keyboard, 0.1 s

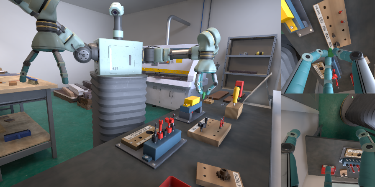R -308 73 532, 0 100 0, 90 0 44, 142, tips 0 -82 147, 71 41 147, -71 41 147. L 298 139 707, 1 100 0, 86 -1 -51, 10, tips 0 20 146, 8 -4 146, -8 -5 145. Base. Camera 345, 1 22 98, 100 -3 0

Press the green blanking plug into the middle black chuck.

L> a19 r3 s15 x10 thumb 0 0 -1 middle -1 1 0
